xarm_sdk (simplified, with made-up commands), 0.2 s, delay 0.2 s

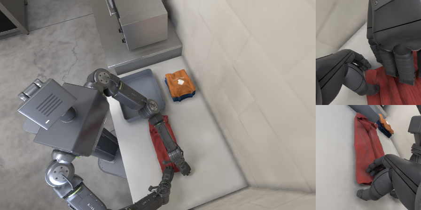R 470 -101 15, 4 9 -100, -2 100 9, 44, tips 13 11 105, 18 67 105, 3 67 105, -11 68 102, -23 69 92. L 557 -47 15, -1 13 -99, -74 67 9, 44, tips 13 -11 104, 17 -67 105, 4 -68 105, -11 -68 102, -23 -69 92. Base. Camera 485 -136 1208, -14 37 -92, 97 25 -5
right.set_servo_cartesian([470.4, -100.7, 14.8, 175.0, 2.3, -179.0])
right.set_gripper_position(462)
right.move_thumb(12.7, 10.9, 104.6)
right.move_index(17.9, 67.2, 105.1)
right.move_middle(3.1, 67.4, 104.8)
right.move_ring(-10.6, 68.0, 102.0)
right.move_little(-22.8, 69.3, 91.6)
left.set_servo_cartesian([556.7, -47.3, 15.4, 174.6, 5.3, -132.8])
left.set_gripper_position(460)
left.move_thumb(12.6, -11.1, 104.5)
left.move_index(17.4, -66.9, 105.4)
left.move_middle(3.6, -67.8, 105.2)
left.move_ring(-10.7, -68.3, 102.3)
left.move_little(-23.5, -69.5, 91.8)
base.move(0.0, 0.0, 0.0)

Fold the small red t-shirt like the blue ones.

right.set_servo_cartesian([470.7, -101.1, 13.3, 174.9, 2.3, -179.0])
right.set_gripper_position(347)
right.move_thumb(12.7, 16.9, 104.6)
right.move_index(17.9, 61.3, 105.1)
right.move_middle(3.1, 62.4, 104.8)
right.move_ring(-10.6, 62.0, 102.0)
right.move_little(-22.8, 62.6, 91.6)
left.set_servo_cartesian([556.7, -46.1, 12.8, 174.2, 5.4, -132.9])
left.set_gripper_position(346)
left.move_thumb(12.6, -17.0, 104.5)
left.move_index(17.4, -61.8, 105.4)
left.move_middle(3.6, -61.7, 105.2)
left.move_ring(-10.6, -61.8, 102.3)
left.move_little(-23.5, -64.5, 91.8)
base.move(0.0, -0.1, 0.0)
